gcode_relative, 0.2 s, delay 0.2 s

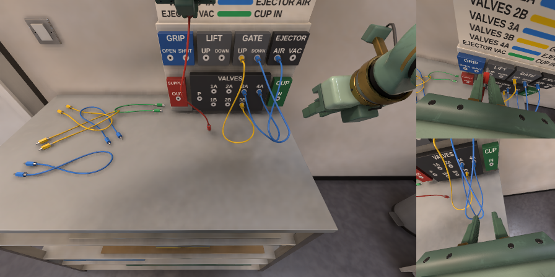R 494 -240 1050, 57 5 -82, 10 -100 0, 28. L 668 43 1204, 82 1 -57, 1 -100 0, 13. Base. Head 0 46. Camera 185 0 1285, 69 0 -72, 0 -100 0

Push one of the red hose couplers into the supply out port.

T2 G91 G1 X-0.3 Y0.6 Z-0.4 A0.0 B0.0 C0.0 S0.4
